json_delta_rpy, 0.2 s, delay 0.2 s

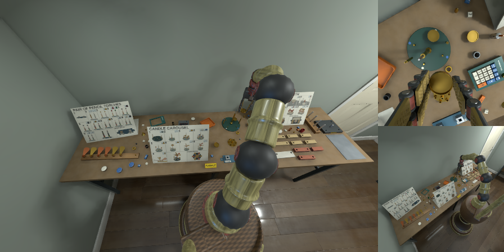R 540 -487 245, -2 0 -100, -67 -74 1, 40. Base. Camera 48 158 938, 57 -22 -79, -36 -93 0

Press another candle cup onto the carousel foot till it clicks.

{"arm": {"position": {"x": 40.5, "y": 11.5, "z": -18.4}, "rotation": {"roll": 0.0, "pitch": 0.0, "yaw": 5.1}, "grip": 0.24}}
